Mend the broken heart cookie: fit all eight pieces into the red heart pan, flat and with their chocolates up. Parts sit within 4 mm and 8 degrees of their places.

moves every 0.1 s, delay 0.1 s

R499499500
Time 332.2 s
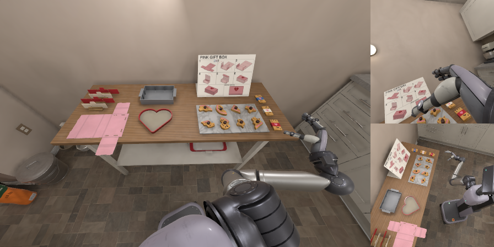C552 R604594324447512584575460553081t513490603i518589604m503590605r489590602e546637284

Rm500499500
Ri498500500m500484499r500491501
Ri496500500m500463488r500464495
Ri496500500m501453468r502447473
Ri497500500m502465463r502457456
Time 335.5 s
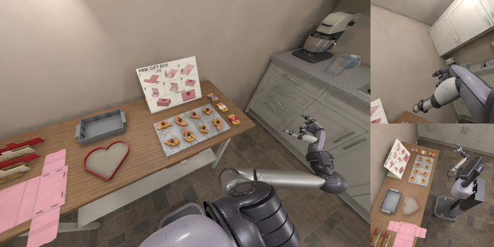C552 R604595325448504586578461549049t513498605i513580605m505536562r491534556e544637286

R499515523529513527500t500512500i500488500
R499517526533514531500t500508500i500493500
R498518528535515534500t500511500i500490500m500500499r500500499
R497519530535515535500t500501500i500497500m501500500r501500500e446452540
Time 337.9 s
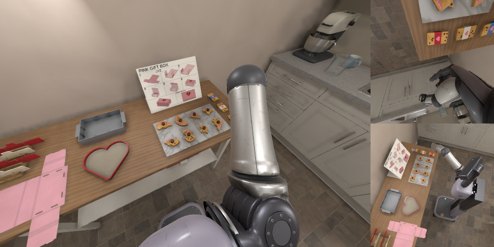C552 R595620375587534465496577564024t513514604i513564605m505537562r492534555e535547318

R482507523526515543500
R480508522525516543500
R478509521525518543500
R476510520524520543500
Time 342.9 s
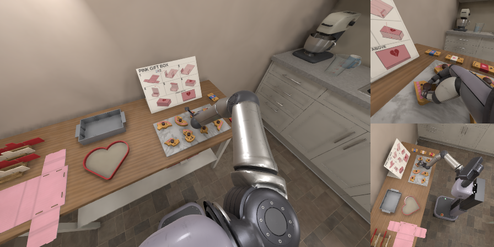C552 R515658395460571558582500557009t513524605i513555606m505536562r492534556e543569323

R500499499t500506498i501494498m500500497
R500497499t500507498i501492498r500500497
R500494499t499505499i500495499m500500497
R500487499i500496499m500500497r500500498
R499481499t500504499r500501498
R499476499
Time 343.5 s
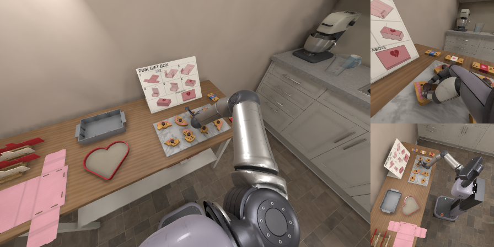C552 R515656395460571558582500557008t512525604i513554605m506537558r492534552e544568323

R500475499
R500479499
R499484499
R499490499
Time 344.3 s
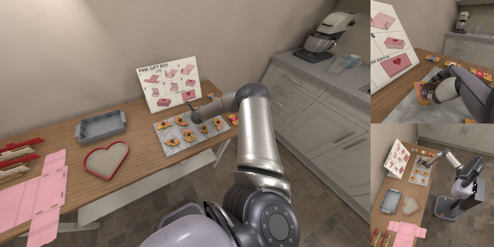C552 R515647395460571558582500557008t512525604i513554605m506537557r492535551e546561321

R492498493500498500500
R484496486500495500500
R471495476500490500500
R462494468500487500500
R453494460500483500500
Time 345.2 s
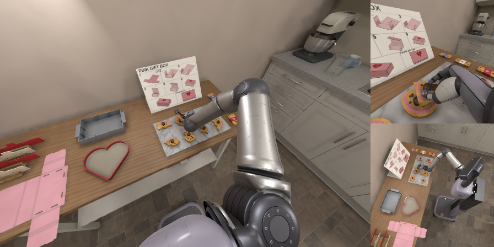C552 R495645379448571547567500574008t512525604i513554605m506536557r492535551e543557321

R440496450501479500500e479499502
R440497450500479500500t502505499
R440497450500479500500
R440498451500479501500
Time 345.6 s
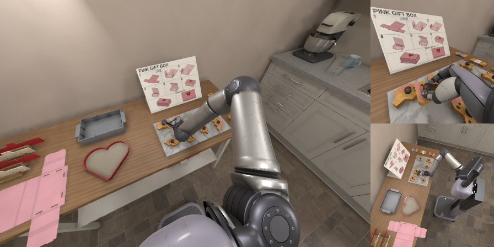C552 R476644363438570535549500587008t513525604i513554605m506536557r492535551e536556322

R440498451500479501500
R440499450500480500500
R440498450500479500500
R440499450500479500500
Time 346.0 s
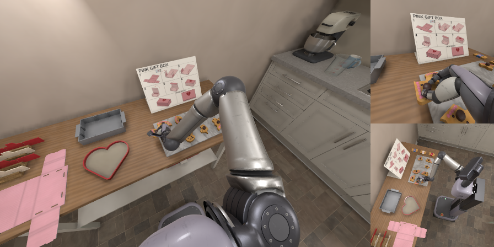C552 R457643347431570520528500596008t514525604i513554605m506537557r492535551e526556322

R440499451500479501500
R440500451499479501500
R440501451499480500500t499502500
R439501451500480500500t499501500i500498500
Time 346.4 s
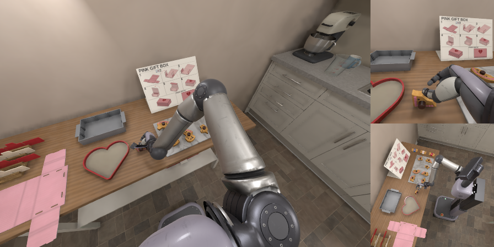C552 R438643331429570504506500600003t514529604i513551604m506536557r492535551e514557320

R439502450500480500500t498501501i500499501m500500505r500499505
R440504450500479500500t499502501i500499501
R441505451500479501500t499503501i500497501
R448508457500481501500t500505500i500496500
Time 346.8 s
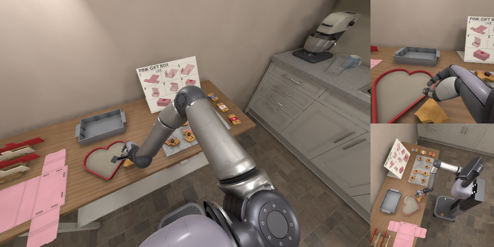C552 R419644316430570488484500599000t513530604i513550605m506536561r492534554e501560315

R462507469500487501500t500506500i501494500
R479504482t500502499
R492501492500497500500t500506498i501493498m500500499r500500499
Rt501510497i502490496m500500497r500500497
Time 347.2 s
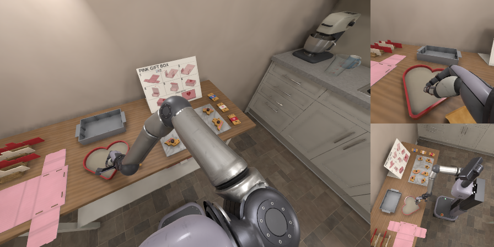C552 R405646304432570476467500594000t513534605i514545606m506536562r492534556e492564311

Rt501507498i501494498
Rt501505499i501496499m500500497r500500497
R502499501499500499500t501503499i500497499r500500499
R506499503495501498500t500494500i499505500m500500501r500500501
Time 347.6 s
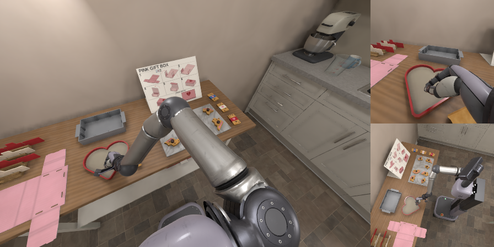C552 R405646304432570476466500594000t513536604i514544606m506536559r492534553e491564310

R512498508490501496500t500485500i499514500m500500504r500500503
R518498513485502493500t500482500i499517500r500500503
R524500517480503491500
R529502519475503488500
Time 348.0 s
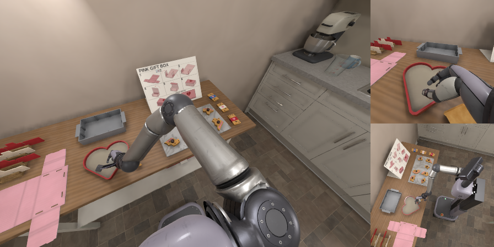C552 R407646305434570472467507594005t513527605i513552606m506536561r492534554e494562312

R533504521473503487500
R534506522471503487500
R534508522471504487500
R532510522471504487500
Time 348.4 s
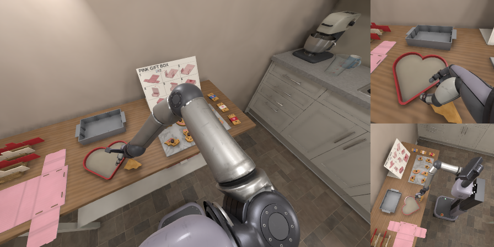C552 R418648311443567453474539588020t513517605i513562606m506536562r492534555e499555313

R530511521473503488500
R526511518476503489500
R521509514481502491500
R515507508486501493500
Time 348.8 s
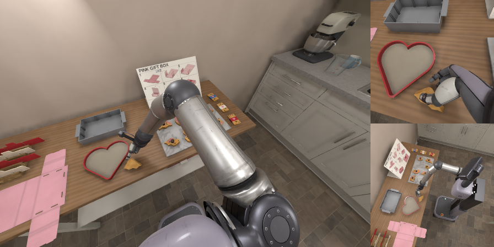C552 R428651318449558436484567573020t513516605i513562606m506536562r492534555e496552310

R509504504492501496500
R504502502
R502501500498500499500
hold
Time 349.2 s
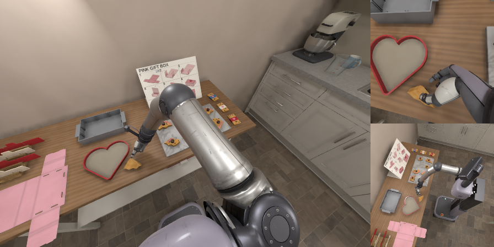C552 R432653320451552430489576564020t513516605i513562606m506536562r492534555e494553309

hold
R500500499500500500500
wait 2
R498502496t500501500i500499500
R496504492t500502500i500498500
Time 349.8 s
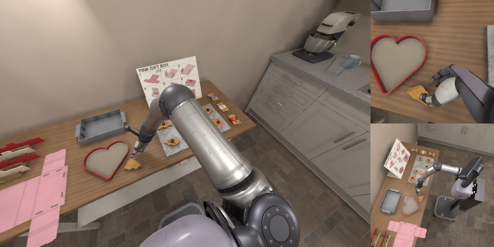C552 R432653320451552430490576564020t513516605i513562606m506536562r492534555e493554309

R493507488t500506499i500494499r500500499
R492508487t500503500i500498500r500500501
R492508487t500504499i500495499r500500499
R493507489t500500501i500501500r500500501
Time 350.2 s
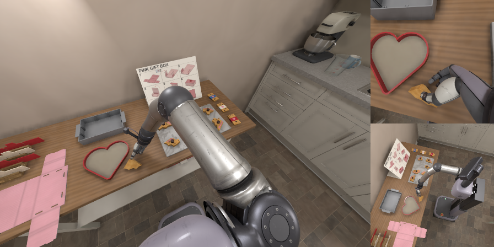C552 R431655318451552430490577564015t513520604i513558605m506536562r492534555e492555308

R494505492t500499500
R496504494
hold
hold
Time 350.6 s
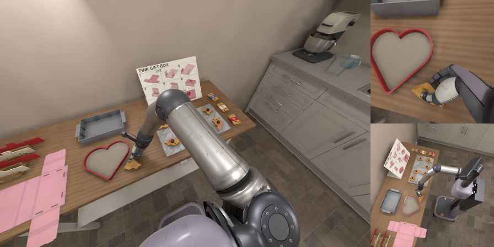C552 R428657315451552430490577564015t513520604i513558605m506536562r492534556e491557308

hold
Rt500504500i499497500
Ri499496500
Rt500504500i500495500
Rt500504500i501495500
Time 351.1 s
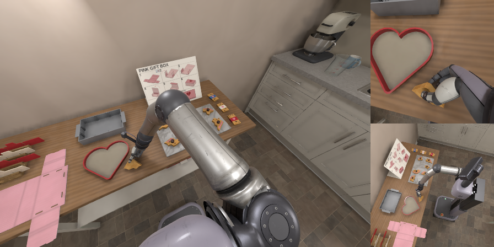C552 R428658314451552430490577564012t513522604i512557605m506536562r492534556e491557308

Ri501495500
Rt500503500i501495500
Rt500499500i500498500
Rt500504499i500496499r500500499
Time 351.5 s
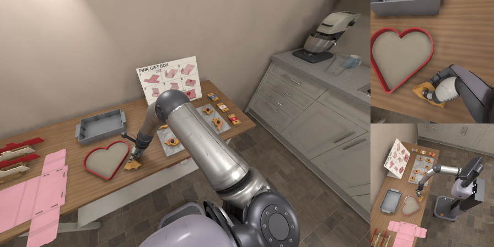C552 R428658314451552430490576564007t513525604i513552606m506536562r492534556e491557308

Rt501509498i501492497m500500498r500500497
Rt501512497i501490496m500500497
hold
Rt501511497i502489497m500500497r500500498
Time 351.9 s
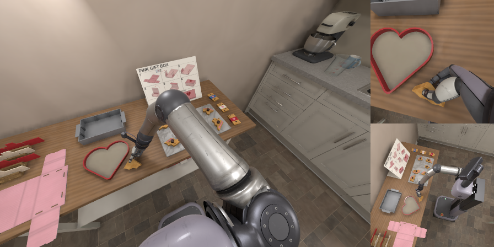C552 R428658314451552430490576564005t513526604i513550605m506537560r492534554e491557308

Rr500500498
Rm500500497r500500498
Rr500500498
hold
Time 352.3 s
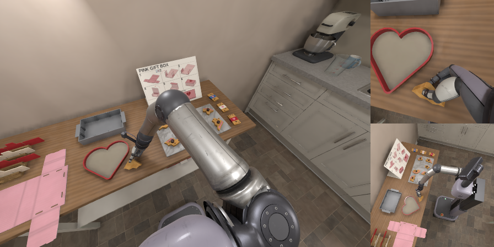C552 R428658314451552430490576564005t513526604i514550606m506537557r492534551e491557308

R500499499m500500498r500500498
R500498499
R500496499
R500493499m500501498r500501498
R500491499
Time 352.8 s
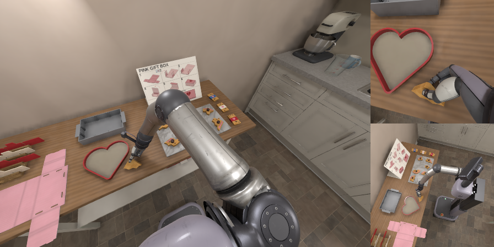C552 R428657314451552430490576564005t512526604i514550606m506537555r492534549e491557308

R500490499
R500491499
R500493499r500501499
hold
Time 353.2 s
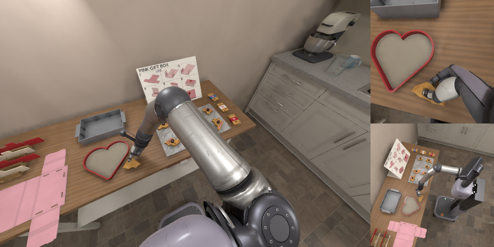C552 R428655314451552430490576564005t512526604i514550606m506538553r492535547e491554307

hold
hold
hold
R501498499507499502500
R503496498514498505500
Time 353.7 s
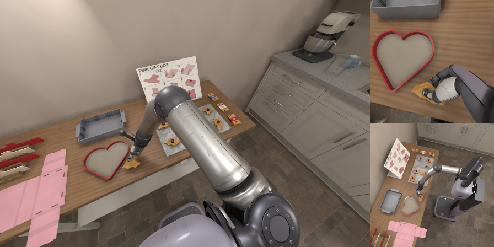C552 R428654314451552430490576564005t512526604i514550606m506538553r492536546e491554307

R506494497523496508500
R509491497529495510500
R510490497533494510500t502511497
R510489497535494511500
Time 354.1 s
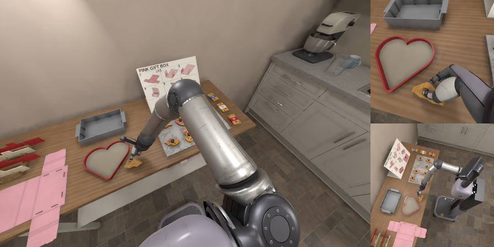C552 R430653314449563442481558579005t512526604i514550606m506538553r492536546e499552312

R510490497536494512500
R510491497536494513500
R511493497536495513500
R511495497535495513500
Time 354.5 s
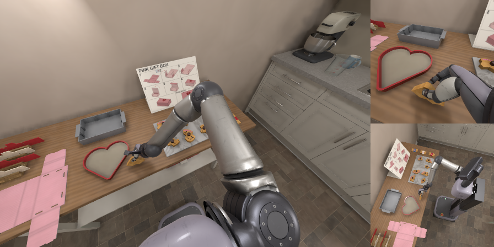C552 R433651314445574462471526592005t513527604i514550606m506538553r492536546e513559320

R511498496535494513500
R512501496535494513500
R512503495535494512500
R511505495536494512500
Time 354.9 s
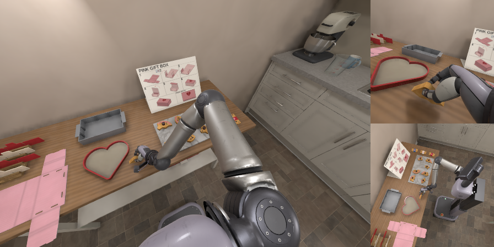C552 R436650314436576488464485592005t513527604i514550606m506538553r492536546e517568322

R510506495536494512500
R510508496536494513500
R509509496535494513500
R509510496534494512500
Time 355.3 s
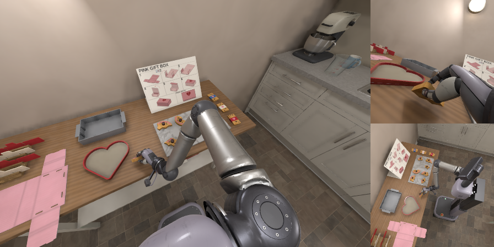C552 R439652314427567512463447576005t513527604i514550606m506538553r492536546e514578322

R508509496531495511500
R506508496526495509500
R504509497517497506500
R502510498
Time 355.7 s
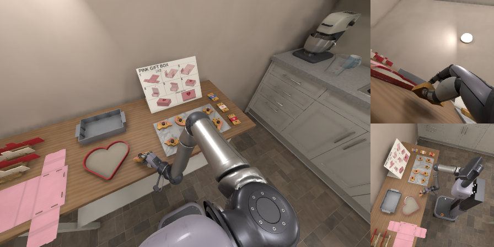C552 R442655314418549529468418548005t513526604i514550606m506538553r492536546e510588319

R500509499
R500507499
R500505499501500500500
Rt502509497i501492497
